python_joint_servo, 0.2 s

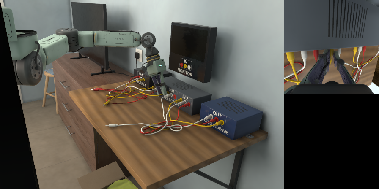R joints -54 95 91 89 -111 -71 -32, 806 -6 57, 10 -39 -91, -2 -92 39, 10. Torso joints 617. Base. Camera 148 -783 458, 53 76 -38, 83 -56 2
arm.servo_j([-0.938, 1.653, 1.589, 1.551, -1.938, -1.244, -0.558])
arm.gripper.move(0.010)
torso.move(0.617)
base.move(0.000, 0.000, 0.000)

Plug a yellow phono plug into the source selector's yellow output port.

arm.servo_j([-0.939, 1.653, 1.589, 1.555, -1.937, -1.243, -0.561])
arm.gripper.move(0.028)
